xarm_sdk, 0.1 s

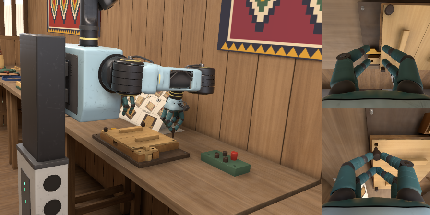R 474 48 913, -1 11 -99, -100 -1 1, 12, tips 19 -13 130, 19 16 130, -19 5 127, -19 -5 127. L 381 300 934, 0 0 -100, 0 -100 0, 25, tips 18 20 131, 19 -21 131, -19 -21 131, -19 21 131. Base. Camera -428 -1058 1313, 59 78 -22, 80 -59 6
right.set_servo_cartesian([473.9, 48.3, 912.8, 179.4, 6.2, -89.8])
right.set_gripper_position(93)
right.move_thumb(18.6, -12.9, 129.8)
right.move_index(18.6, 15.6, 130.4)
right.move_middle(-18.6, 4.7, 127.2)
right.move_ring(-18.6, -5.0, 127.0)
left.set_servo_cartesian([381.3, 299.8, 933.7, -180.0, 0.0, -0.1])
left.set_gripper_position(189)
left.move_thumb(18.5, 20.4, 130.8)
left.move_index(18.6, -20.6, 131.0)
left.move_middle(-18.6, -21.0, 130.6)
left.move_ring(-18.6, 21.0, 131.4)
base.move(0.0, 0.0, 0.0)

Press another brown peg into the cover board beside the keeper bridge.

right.set_servo_cartesian([475.4, 42.9, 904.6, 177.9, 7.4, -89.7])
right.set_gripper_position(0)
right.move_thumb(18.6, 13.0, 116.0)
right.move_index(18.6, -24.0, 103.9)
right.move_middle(-18.6, -22.9, 106.7)
right.move_ring(-18.6, 23.5, 106.4)
left.set_servo_cartesian([381.4, 299.5, 933.7, -179.9, 0.1, -0.1])
left.move_thumb(18.5, 20.6, 130.9)
left.move_index(18.6, -20.5, 131.0)
left.move_middle(-18.6, -20.5, 130.6)
left.move_ring(-18.6, 21.0, 131.5)
base.move(0.1, 0.0, 0.0)
